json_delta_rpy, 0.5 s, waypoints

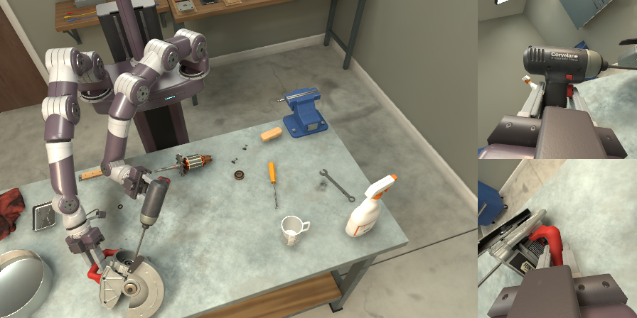R 674 -283 967, 59 11 -80, -32 -88 -35, 22. L 569 -47 1097, 80 59 8, 44 -49 -75, 51. Base. Camera 1210 42 2007, -60 16 -78, 30 95 -3

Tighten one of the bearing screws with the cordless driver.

{"right": {"rotation": {"roll": 0.0, "pitch": 0.0, "yaw": 0.1}, "grip": 0.00}, "left": {"position": {"x": 2.4, "y": -2.1, "z": -1.7}, "rotation": {"roll": 0.4, "pitch": 0.0, "yaw": -0.4}, "grip": 0.45}, "base": {"forward": 0.1, "left": 0.1, "turn_left": 0.0}}
